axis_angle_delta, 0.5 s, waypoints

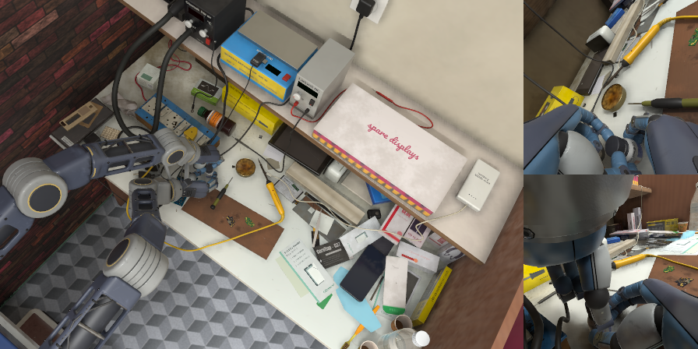R 913 -35 16, 83 18 -53, 21 -98 1, 20, tips 13 24 104, 20 57 105, 6 56 105, -8 36 47. L 922 -33 35, 0 0 -100, -89 46 0, 8, tips 14 -24 90, 15 -53 92, 5 -36 57, -9 -34 51. Camera 467 -396 1248, 40 17 -90, 59 -80 11

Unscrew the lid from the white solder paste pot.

right position: 0.0 0.0 -0.3; rotation: 0.09 0.86 0.51 0.2; gripper: 0.5; thumb: 0.0 2.2 -0.8; index: -0.2 -1.2 -0.3; middle: -0.1 -0.9 -0.3; ring: 0.0 0.0 0.0
left position: 0.0 0.3 0.1; rotation: 0.00 0.00 1.00 43.1; gripper: 0.0; thumb: 0.1 -0.6 -0.2; index: 0.1 0.7 -0.3; middle: 0.0 0.0 -0.3; ring: 0.0 -0.1 -0.2
